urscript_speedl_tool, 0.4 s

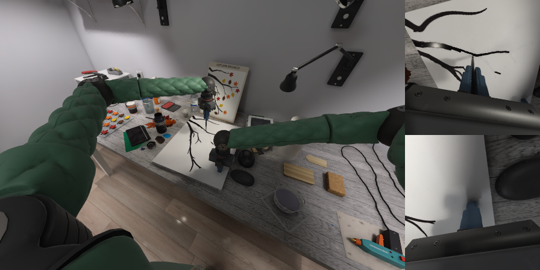R 88 615 430, 0 100 0, 91 0 -41, 0. L 23 509 750, -1 100 -1, 66 0 -75, 7. Base. Head 21 41. Camera 1404, 0 66 75, 100 0 0

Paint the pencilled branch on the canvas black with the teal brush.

speedl(in_tool([0.000, 0.000, 0.000, 0.00, 0.00, 0.00]), a=5) # right
rq_move(254) # right
speedl(in_tool([0.002, -0.045, 0.002, -0.01, 0.00, 0.18]), a=5) # left
rq_move(255) # left
set_base([0.000, 0.000, 0.000])
set_head([0.00, 0.00])
